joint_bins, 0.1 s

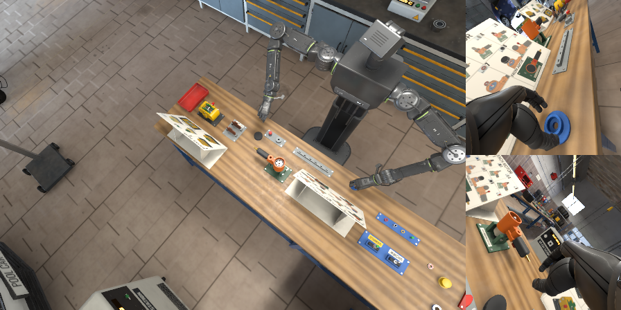R joints 88 100 -120 129 12 -18 56, 412 -345 214, 34 0 -94, 87 38 32, 6, tips 12 26 105, 13 53 105, 5 36 62, -9 34 56, -18 33 50. L joints 43 77 -95 107 65 -10 -8, 359 305 39, 0 0 -100, -70 71 0, 47, tips 12 -9 105, 20 -69 105, 5 -69 105, -8 -34 55, -18 -33 50. Torso joints 917. Base. Camera 996 97 1548, -20 -31 -93, -64 76 -12

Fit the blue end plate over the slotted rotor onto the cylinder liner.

128 128 128 128 128 128 128 20 128 128 128 128 128 128 128 128 128 128 128 128 128 128 128 127 126 127 125 128 130 127 150 128 128 128 128 128 128 128 128 128 128 128 128 128 128 128 128 128 128 128
